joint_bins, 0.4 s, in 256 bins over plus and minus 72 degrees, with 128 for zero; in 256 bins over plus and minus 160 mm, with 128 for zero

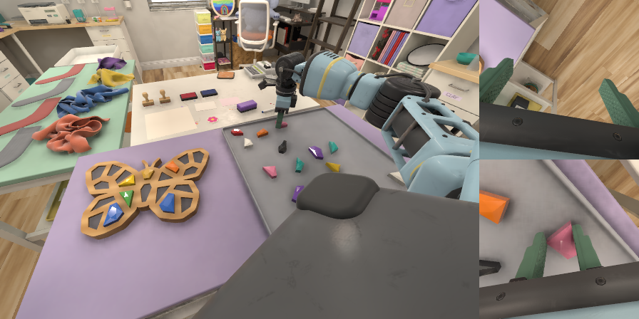R joints 108 69 -75 69 -95 90 -33, 532 -579 26, 1 1 -100, 55 -83 0, 34. L joints 15 126 40 110 128 -93 39, 414 335 286, 0 0 -100, 0 100 0, 110. Torso joints 331. Base. Head -43 46. Camera 197 -55 433, 51 -47 -72, -68 -73 0

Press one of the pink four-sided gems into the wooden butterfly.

131 128 130 129 128 133 129 58 128 128 128 128 128 128 128 255 128 128 128 128 128 128
